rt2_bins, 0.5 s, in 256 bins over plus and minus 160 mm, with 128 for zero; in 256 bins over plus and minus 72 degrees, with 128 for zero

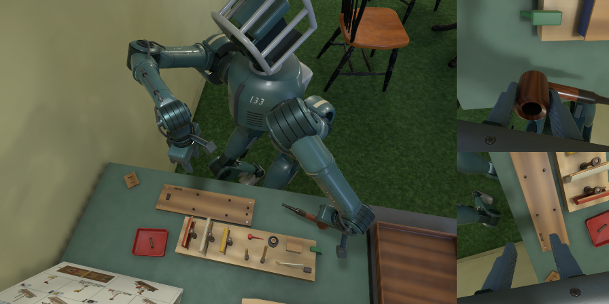R 387 67 262, -2 1 -100, 84 54 -1, 45. L 169 433 96, -12 -25 -96, 43 -89 17, 40. Base. Camera 544 471 962, -31 -43 -85, -76 65 -5

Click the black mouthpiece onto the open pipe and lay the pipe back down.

0 128 128 128 128 128 128 152 113 158 91 140 133 126 185 128 128 128
